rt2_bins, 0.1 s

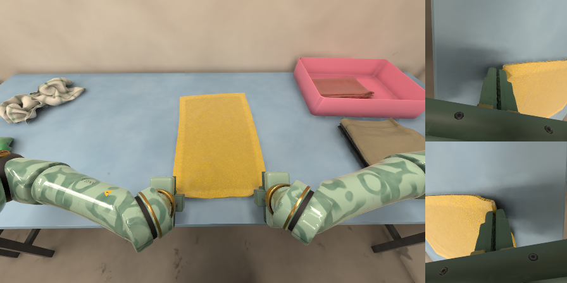R 383 -139 31, 54 0 -84, -84 -1 -54, 3. L 374 109 25, 53 2 -85, 85 0 53, 2. Base. Head 0 50. Camera 178 0 486, 64 0 -77, 0 -100 0

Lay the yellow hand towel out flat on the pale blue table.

0 128 128 128 128 128 128 253 128 128 128 128 128 128 255 128 128 128 128 128
